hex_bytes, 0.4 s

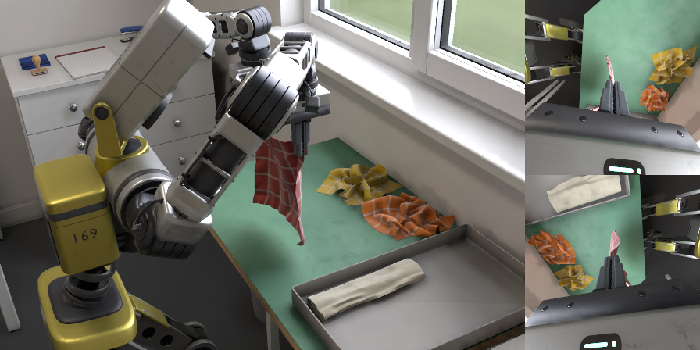R 49 589 1108, 0 100 0, -90 0 -43, 2. L -38 588 1289, 0 100 0, 90 0 43, 2. Base. Camera 875, -3 50 86, 100 5 0

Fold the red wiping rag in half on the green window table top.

83C81C83C800800800FFF8237EA839800800800FFF800800800
